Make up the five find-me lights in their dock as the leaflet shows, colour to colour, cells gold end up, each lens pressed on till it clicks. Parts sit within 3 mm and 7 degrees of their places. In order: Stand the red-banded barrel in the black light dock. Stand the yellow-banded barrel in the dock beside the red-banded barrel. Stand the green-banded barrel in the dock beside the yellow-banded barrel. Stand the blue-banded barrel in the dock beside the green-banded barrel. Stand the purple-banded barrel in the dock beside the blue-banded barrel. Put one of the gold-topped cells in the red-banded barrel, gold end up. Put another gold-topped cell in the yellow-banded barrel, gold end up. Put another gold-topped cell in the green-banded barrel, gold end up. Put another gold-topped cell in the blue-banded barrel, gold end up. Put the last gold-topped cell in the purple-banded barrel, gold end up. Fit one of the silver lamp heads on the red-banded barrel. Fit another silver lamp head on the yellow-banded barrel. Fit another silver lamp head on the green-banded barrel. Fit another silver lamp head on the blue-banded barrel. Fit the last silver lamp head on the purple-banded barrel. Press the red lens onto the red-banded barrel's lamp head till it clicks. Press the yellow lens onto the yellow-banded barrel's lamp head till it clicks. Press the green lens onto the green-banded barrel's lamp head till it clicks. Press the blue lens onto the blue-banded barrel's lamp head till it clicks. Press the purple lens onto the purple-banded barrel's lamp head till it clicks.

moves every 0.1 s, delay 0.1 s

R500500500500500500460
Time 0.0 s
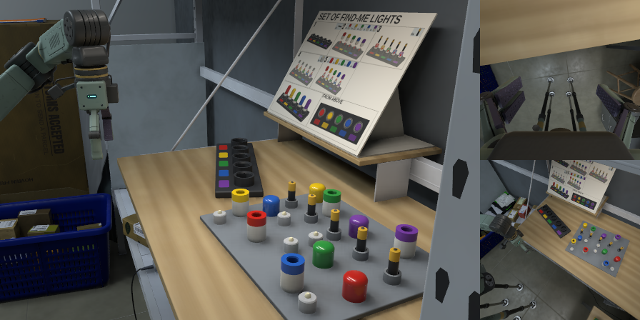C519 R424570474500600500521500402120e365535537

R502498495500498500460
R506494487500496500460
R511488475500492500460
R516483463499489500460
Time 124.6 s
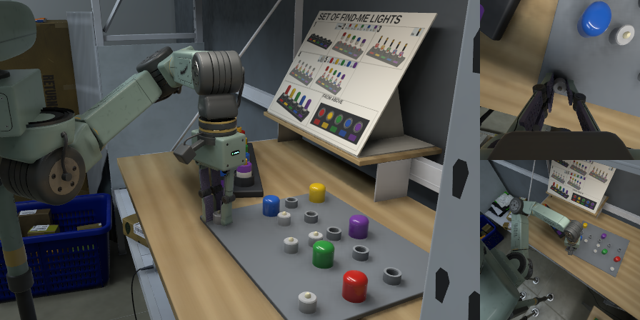C519 R489585430500600500569500428022e453535513

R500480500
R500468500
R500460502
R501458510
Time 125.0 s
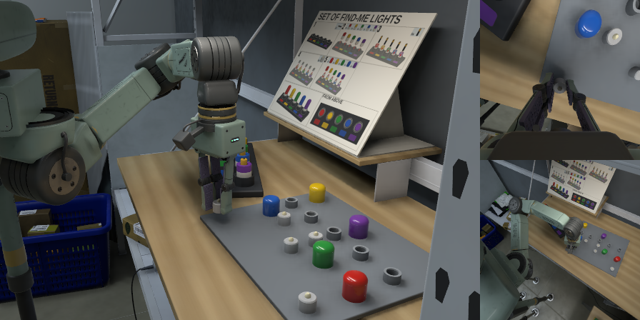C519 R489575431500600500569500428022e452531511

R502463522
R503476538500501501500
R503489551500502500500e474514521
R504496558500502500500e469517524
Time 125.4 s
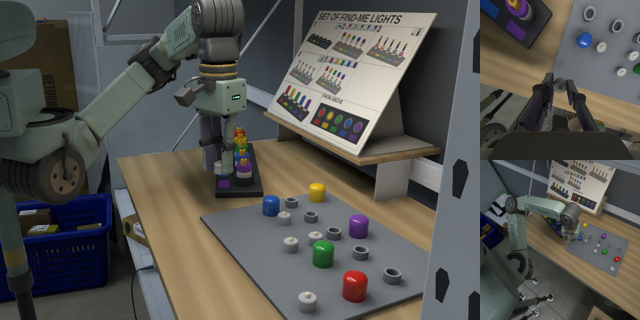C519 R490563441500600499569500427022e444533516

R504497560501502500500e461507520
R504498559501502500500e457497514
R504498559501503500500e458495510
R504498560e466501509
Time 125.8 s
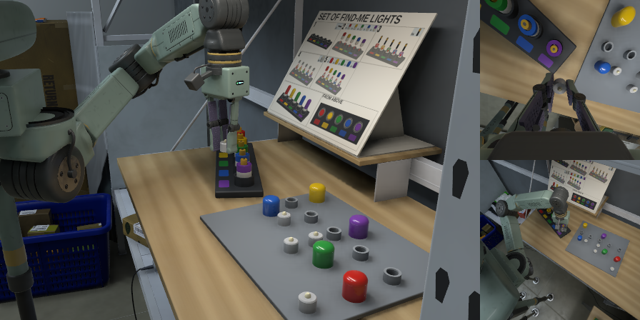C519 R491561462500600499567499425022e432534522

R505498559501502500500e469498505
R505498558501502500500e475499504
R504498558501502500500e477496501
R504498558501502500500e480495500
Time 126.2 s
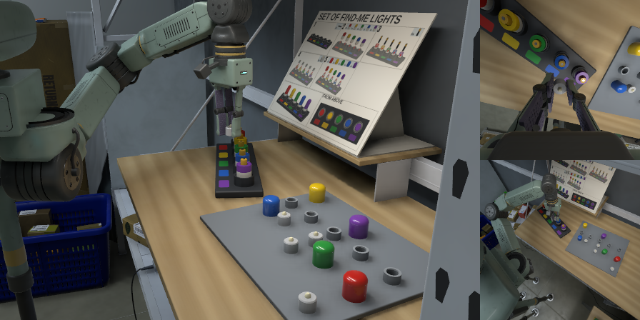C519 R493560489500600499564499423022e417534525

R504498559501502500500e487498500
R505497560501503500500e494503502
R505498559e495499500
R505499558501502500500e496493497
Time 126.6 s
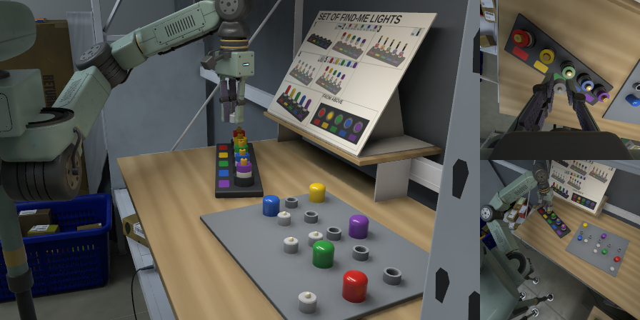C519 R495559513500600499561499421022e413534525

R504500554501502499500e500496498
R503508543
R503516529
R502517514502501500500
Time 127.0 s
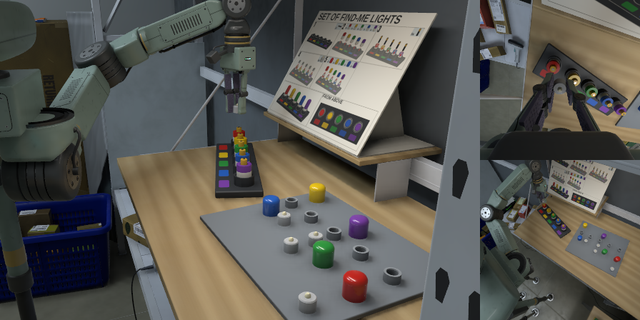C519 R496560531500600499560499420022e413534525

R501512505
R500508500
R500505500
hold
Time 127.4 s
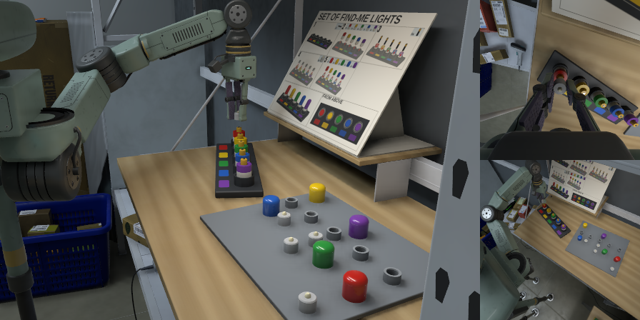C519 R497565535500600500559500419022e412537526

hold
hold
R501506500
R501513500
R500516500
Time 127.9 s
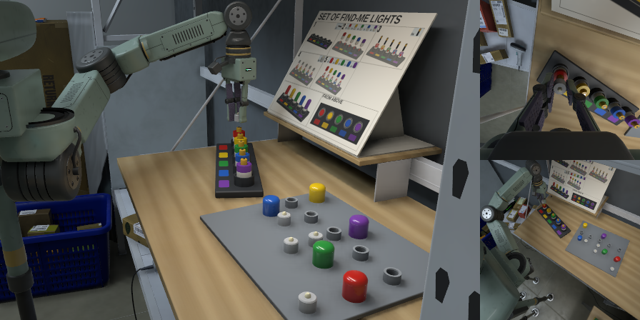C519 R497566535500600500559500419022e412537527

R500513499
R500510499
R500508500
hold
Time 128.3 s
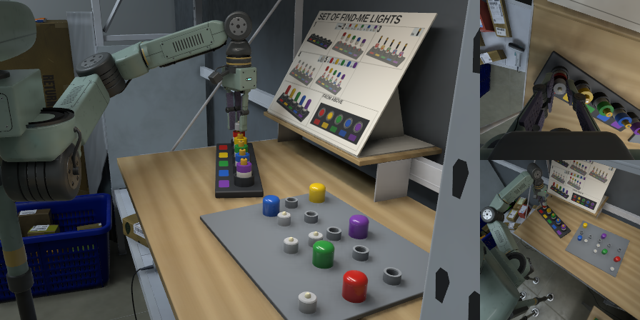C519 R497572535500600500559500419022e411540528

hold
R500502501500500500514
R500502501500500500513
hold
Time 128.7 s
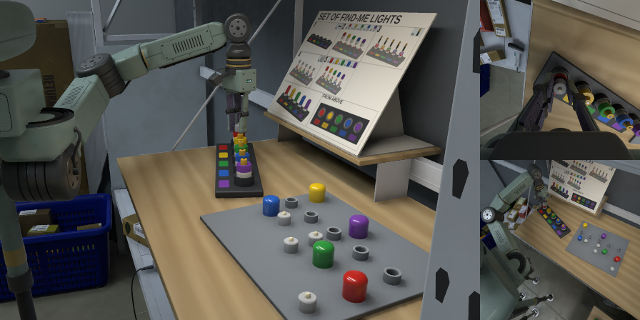C519 R497573535500600500559500419025e411540528

hold
R500501500
R500493500
R500483498
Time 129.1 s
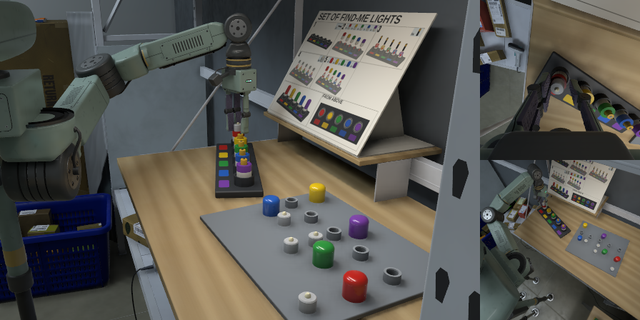C519 R497573535500600500559500419035e411540528

R503473488
R506470476
R511480461
R513492449500499501500
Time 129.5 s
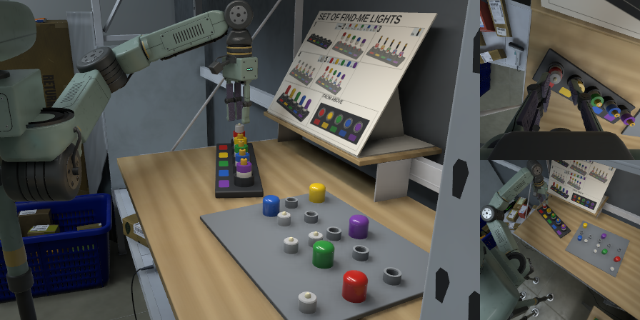C519 R498562529500600500559500419035e415534525

R514500443
R514501444499499500500e516490493
R515501444e518489492
R515501444
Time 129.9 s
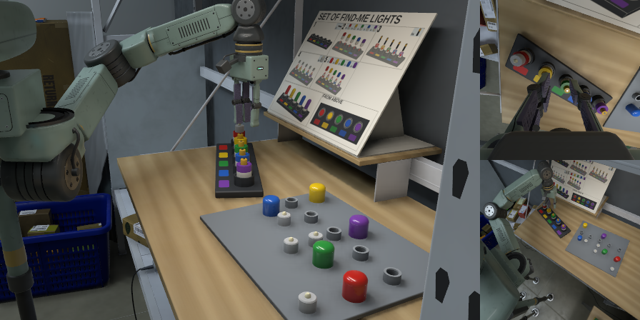C519 R504562506500600500560500420035e422530522

R515501444
R514501443499499500500
R515501443
R515501444500499500500e536501488
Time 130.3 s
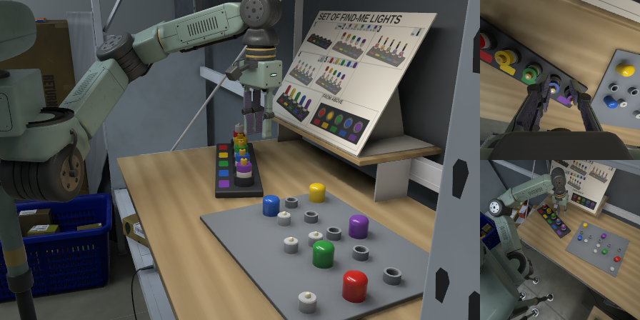C519 R510562483500600500561500420035e433526517

R515501444e538503486
R515502443e536498481
R515501443499499500500e538500479
R514501443e541505478
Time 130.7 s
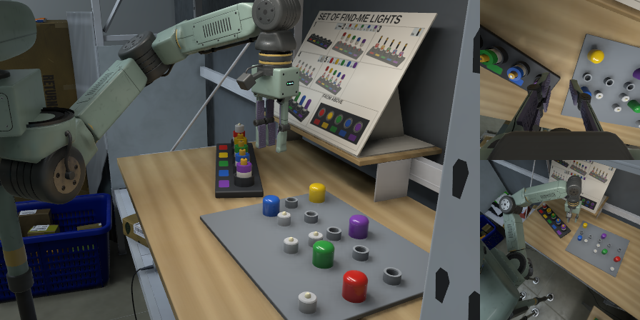C519 R516563460500600501561501421035e449526510

R515501444e539503474
R515502445
R514501444500499499500
R514501444e536505466
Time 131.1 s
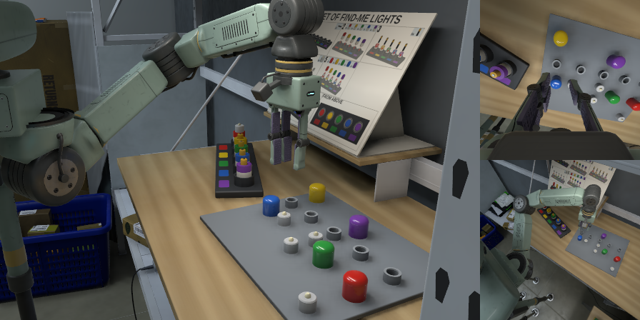C519 R521563439499600500562501421035e461527501

R514503446e536509465
R513506449
R510514462
R506522476
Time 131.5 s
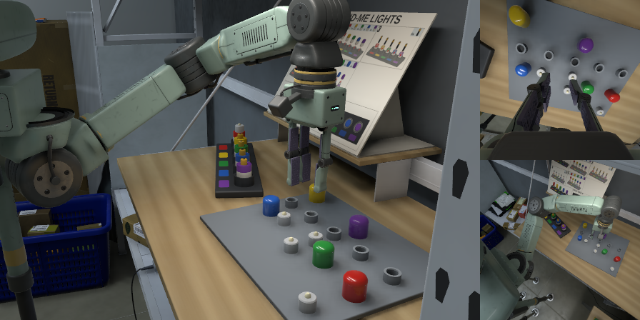C519 R527565415500600500562501422035e476529483

R504525489
R501521496
R500514500
R500508501500499500500
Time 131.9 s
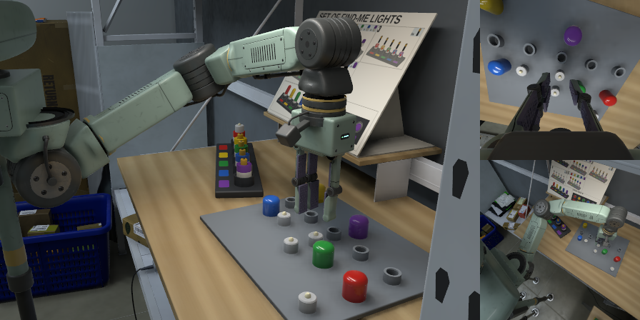C519 R528574410500600500562500422035e479532483

hold
hold
hold
R500507500
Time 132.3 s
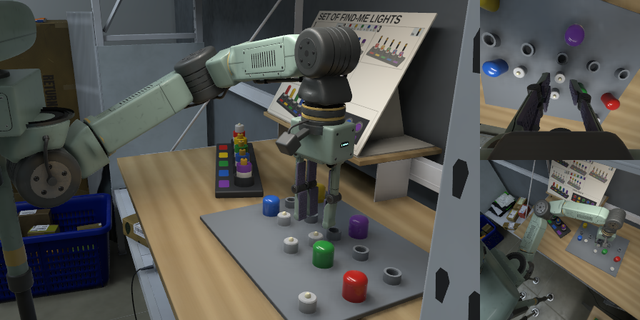C519 R529575410500600500563500422035e479532483

R500514500
R500519500
R500519501
R500516500
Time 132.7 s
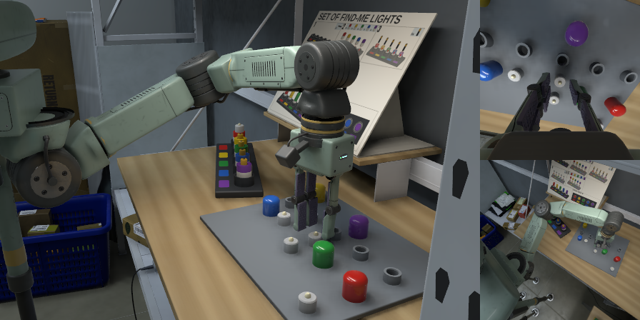C519 R529582410500600500563500422035e479535485

R500512500
hold
hold
R500500500
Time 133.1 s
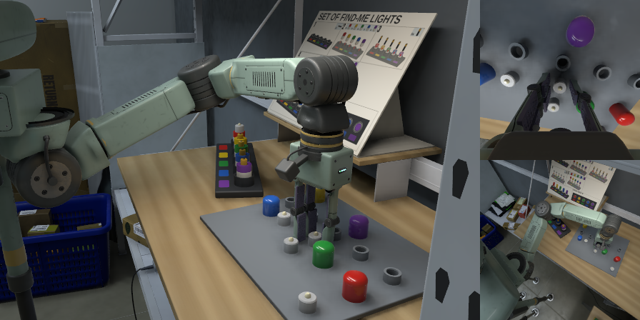C519 R529585410500600500563500422035e480537485

hold
R500500500500500500479
hold
hold
hold
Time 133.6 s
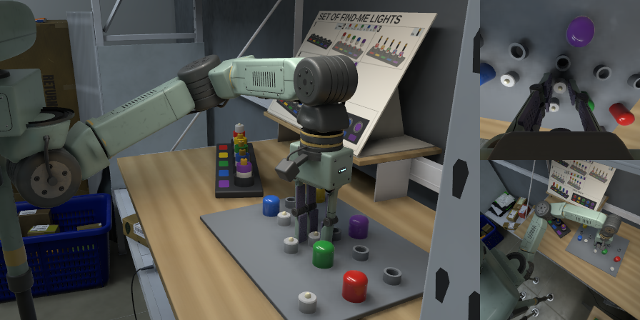C519 R529585410500600500563500422022e480537485

hold
hold
R500499500
R500491500
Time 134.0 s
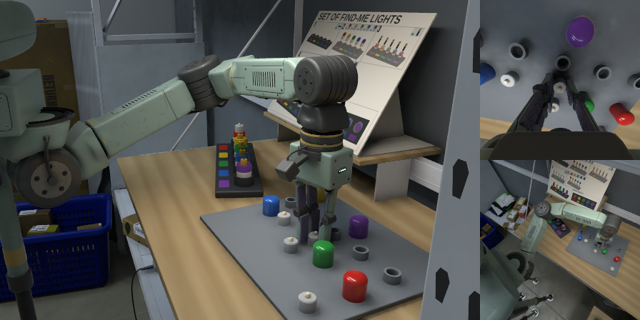C519 R529585410500600500563500422022e480537485

R500481500
R500468500
R500460501
R497459509
